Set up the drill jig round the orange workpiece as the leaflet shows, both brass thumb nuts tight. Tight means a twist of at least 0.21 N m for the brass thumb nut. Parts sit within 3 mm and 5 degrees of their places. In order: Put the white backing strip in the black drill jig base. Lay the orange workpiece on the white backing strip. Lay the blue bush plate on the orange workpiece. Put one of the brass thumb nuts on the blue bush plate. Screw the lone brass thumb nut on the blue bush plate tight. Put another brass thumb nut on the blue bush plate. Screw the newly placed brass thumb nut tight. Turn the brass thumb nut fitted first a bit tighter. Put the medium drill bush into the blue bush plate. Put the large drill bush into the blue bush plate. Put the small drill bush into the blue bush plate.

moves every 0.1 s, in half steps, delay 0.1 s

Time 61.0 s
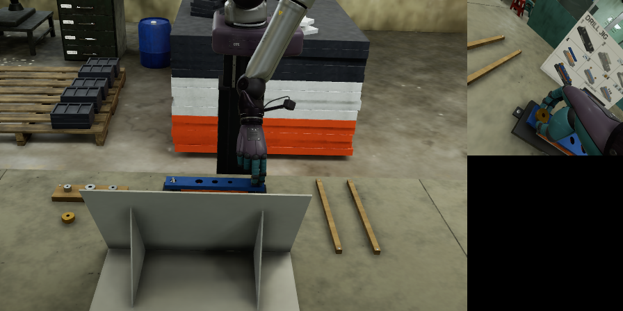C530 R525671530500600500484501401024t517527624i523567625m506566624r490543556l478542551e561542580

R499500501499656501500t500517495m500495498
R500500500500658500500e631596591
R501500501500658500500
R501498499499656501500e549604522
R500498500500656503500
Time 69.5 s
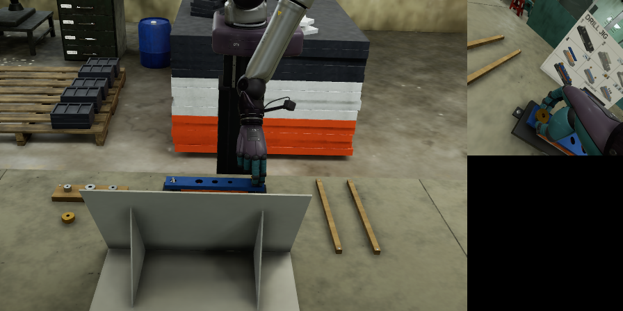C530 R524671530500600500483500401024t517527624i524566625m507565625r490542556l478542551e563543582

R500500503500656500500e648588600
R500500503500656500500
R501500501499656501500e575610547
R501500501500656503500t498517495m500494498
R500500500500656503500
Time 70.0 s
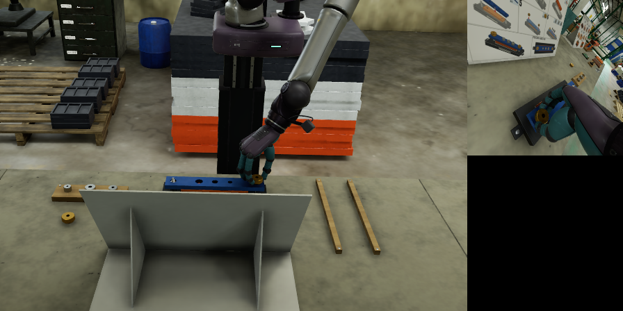C530 R525671530502600500404501473024t517526624i524566625m506565625r490543556l478542551e584561595

R499500499501656501500
R497500500503650500500
R497500500503630500500
R497498500503602500500
R497498500503562500500
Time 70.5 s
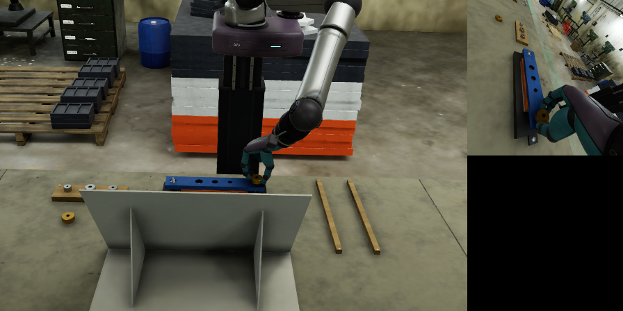C530 R525671530500600499429501570024t514527624i524565625m506566625r490543556l478542551e571571581

hold
Rt501511498i499496499m500495498
hold
hold
Rt501508498i499497499m500496498
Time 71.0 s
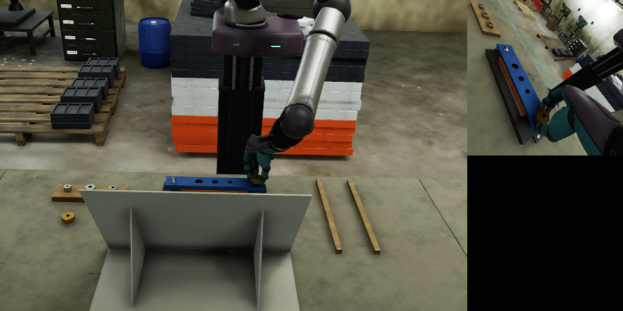C530 R525671529500600500443500582026t514526625i524567626m506567626r490543556l478542551e568572578

Rt500503500i500499500m500498500
Rt500499500i500501500m500501500
Rt500497500i500503500m500503500
Rt500496500i500504500m500504500
hold
Rt500498500m500503500r500499502l500499501
Ri500501500m500501500r500500504l500499504
R499500501500498500500t501496500i500505500m500505500r500499504l500499503
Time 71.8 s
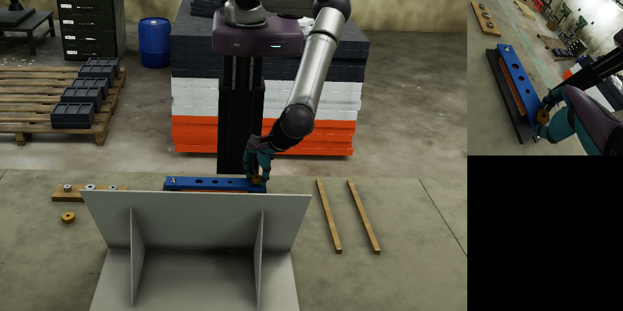C530 R525671529500600500443500582034t514522624i524571626m506572626r490542558l478541552e568572578

R499500501500476500500r500498507l501499505e521506516
R500500503499448499500
R500498503499408499500r500499505l500500503
R498498504497376500500l500500502
R498496504499354501500l500500502
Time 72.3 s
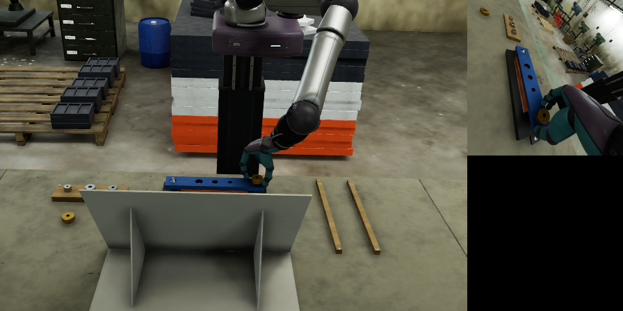C530 R525672529501600500414501552042t515518625i524576626m506576626r490540565l478540557e577570586

R498496504499346501500
R498496504500344503500
R498498504500342503500l501499501
R497498506500342503500
R497498506499342501500
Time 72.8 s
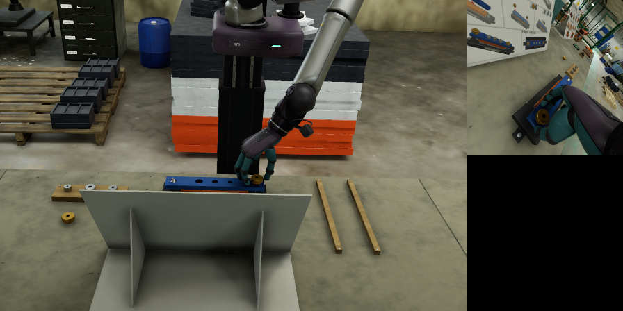C530 R524672530500600501416501446042t515518625i524576626m506576626r490540566l479539559e581554594

R498496504497342500500e359406408
R503496503497342497500
R506496503499342496500e336458410
R507496504499342496500
R504498504500342494500e367504436
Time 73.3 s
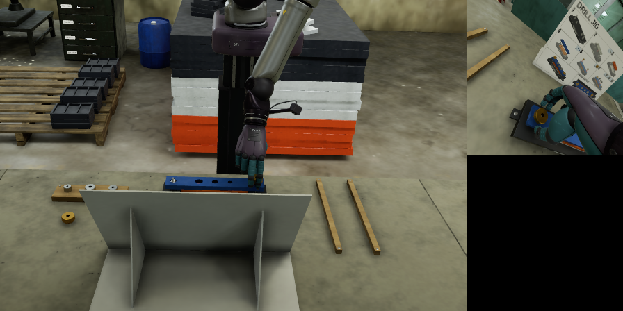C530 R524671529498600500512501401042t515518625i524576626m506576626r490540566l479539560e552541576

R500498506500342494500
R494498506502344496500e426542457
R493498507503344497500
R491498505501344499500
R493500504503344500500
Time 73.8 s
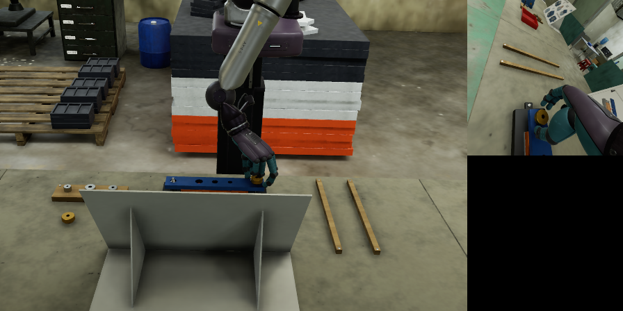C530 R525671529500600499595500468042t515518625i524576626m506576626r490540566l479539560e537548568

R493500504503342500500
R494500503503342500500
R494498503501342501500
R496498501501344501500
R497498500501344501500
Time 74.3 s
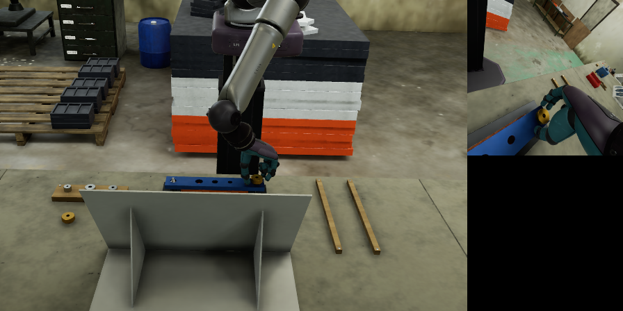C530 R524671530500600499570501572042t515518625i524576626m506576626r490540566l479539560e541562565

R499500499501344501500
R499500499501344501500
R500498500501348501500t500501500i500499500m501499500e602520546
R500496500501368501500t500506499i499497499m501496499r500500499l500500499e606522553
R500496500501394501500t500505500i500495500m500494500r501500500l500501500e596522554
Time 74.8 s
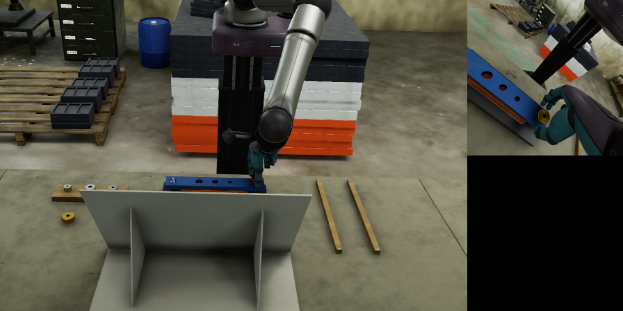C530 R525671530501600500470500595040t515520624i524575625m506575626r490540566l479539559e558568572

R500498500499434501500t500505500i500495500m500494500r500500501l500500501
R499498499499466501500t500503500m500495500r500500501l500500501
R497498500t500504500i500495500m500494500
Rt500504500i500495500
Rt500504500m500499500
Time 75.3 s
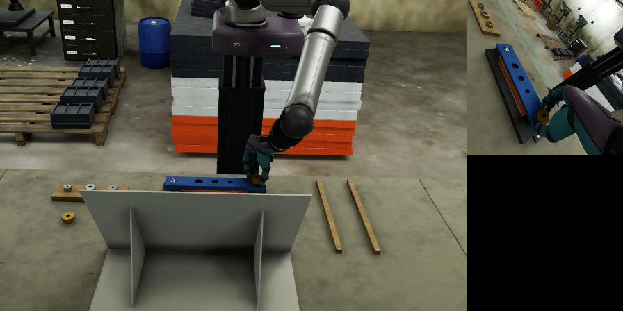C530 R525671530500600500444500583027t515525625i524567626m506567626r490540567l479539560e567570577

Rt500504499i500499500m500497499r500500499l500500499
Rt501511497i499497498m500494497r500500497l501500497
R499500501500504500500t501512496i499495498m500493497
R499500501500526500500t501513497i499493498m500492497r500500497
R499498501500554500500r500500497l501500497
R496498501499592499500r500500497
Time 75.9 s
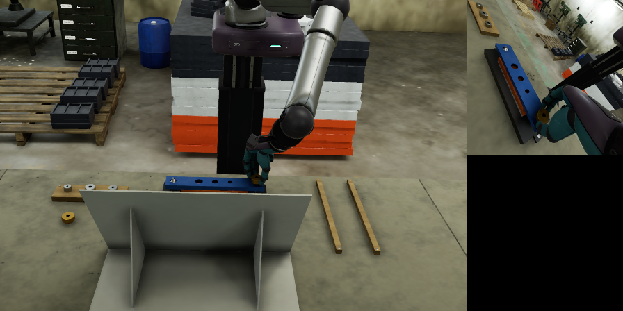C530 R525671530500600500450500586025t515527624i524566625m507567625r490540563l479539557e564571575

R496498501499624499500i499494499r500500497
R496498501500646497500t502514496i499493498m499491497r500500497l500500498
R496498501501654499500t502516496m499490497l500500498
R496498501500656497500t503518495i499492498r500501497l500500498
R497498503500656497500m500489496l500501498
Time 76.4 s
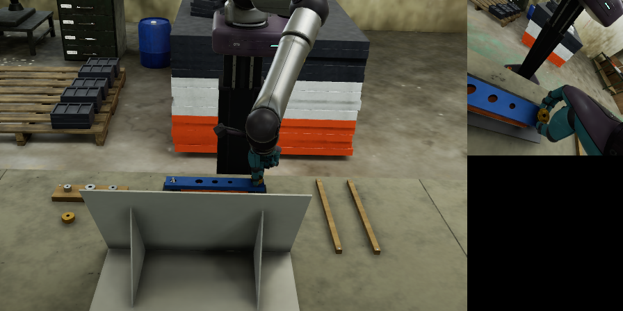C530 R525671530499600500538500593024t514527624i524566625m506566625r491540559l479539553e548569567

R497498503500658497500
R497498503500658497500r499501499
R497498503500658500500
R497498503500658500500r499501499l500501499
R497498503500658500500
